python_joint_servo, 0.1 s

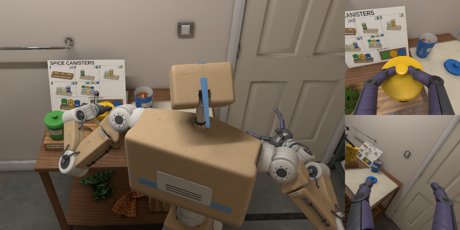R joints -19 48 8 141 -28 -3 119, 356 -179 374, 66 75 -7, 70 -57 43, 126, tips 0 -74 146, 0 74 147. L joints -34 32 59 122 -59 -26 156, 313 573 233, 79 18 -59, 23 -97 1, 21, tips 0 18 145, 0 -20 146. Torso joints 599. Base. Camera -784 -208 1457, 67 25 -70, 37 -93 1
right.servo_j([-0.329, 0.834, 0.135, 2.464, -0.496, -0.045, 2.084])
right.gripper.move(0.126)
right.move_thumb(0.000, -0.074, 0.146)
right.move_index(0.000, 0.074, 0.147)
left.servo_j([-0.602, 0.553, 1.021, 2.121, -1.022, -0.447, 2.720])
left.gripper.move(0.021)
left.move_thumb(0.000, 0.018, 0.145)
left.move_index(0.000, -0.020, 0.146)
torso.move(0.599)
base.move(0.000, 0.000, 0.000)

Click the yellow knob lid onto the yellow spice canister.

right.servo_j([-0.330, 0.834, 0.135, 2.464, -0.496, -0.046, 2.084])
left.servo_j([-0.645, 0.609, 1.113, 1.995, -1.052, -0.380, 2.708])
left.gripper.move(0.006)
left.move_thumb(0.000, -0.006, 0.133)
left.move_index(0.000, 0.017, 0.127)
